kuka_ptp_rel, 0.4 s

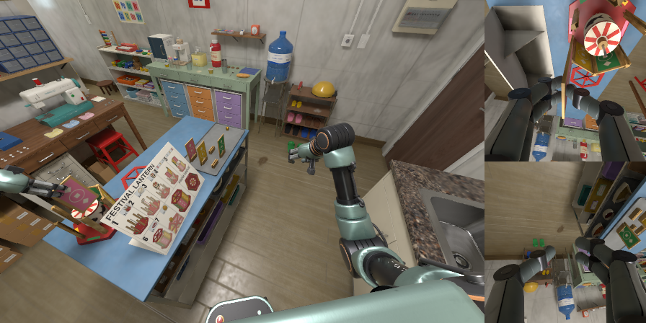R joints 21 19 117 20 -106 -66, 563 -305 319, 50 0 -87, 23 97 13, 26, tips 0 -22 146, 12 21 146, -12 21 147. L joints 24 62 77 77 -91 -125, 532 550 332, 33 -26 -91, 45 89 -9, 0, tips 0 7 145, 12 -7 146, -12 -7 146. Torso joints 842. Base. Camera 133 -10 804, 68 -10 -73, -15 -99 0

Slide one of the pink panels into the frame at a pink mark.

R: PTP_REL {A1 -0.02, A2 0.07, A3 -0.01, A4 0.07, A5 0.04, A6 0.03}
R: GRIP(26.4)
L: PTP_REL {A1 -0.86, A2 -0.24, A3 -0.83, A4 0.42, A5 0.85, A6 -0.80}
